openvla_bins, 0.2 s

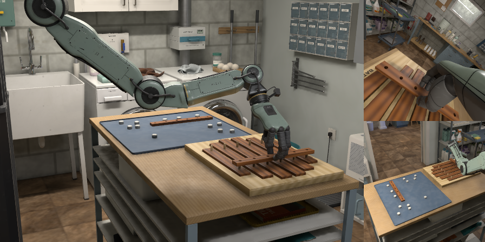R 300 104 1493, 0 96 27, 41 24 -88, 25, tips 20 34 149, 31 77 150, 9 78 150, -13 51 67. Base. Camera 568, 0 -96 -27

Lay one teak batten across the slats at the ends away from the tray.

128 133 129 128 128 128 21 128 128 128 128 128 128 128 128 128 128 128 128 128 128 128
